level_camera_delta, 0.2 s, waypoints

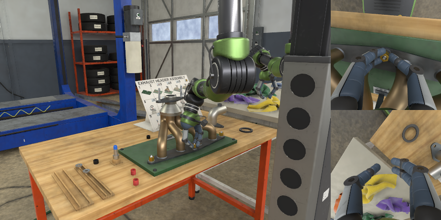R 546 271 1313, 0 100 1, -100 0 3, 23, tips 0 -21 145, 12 19 146, -12 20 147. L 115 403 970, 16 98 11, -77 20 -61, 8, tips 0 13 145, 12 -9 147, -12 -15 147. Base. Camera 453, 0 25 97, 100 1 0

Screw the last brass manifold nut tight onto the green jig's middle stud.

R500500500500500500500t500500499i500500500m500500500 L499499503501501500498t500501500i500499500m500499500 B500500500
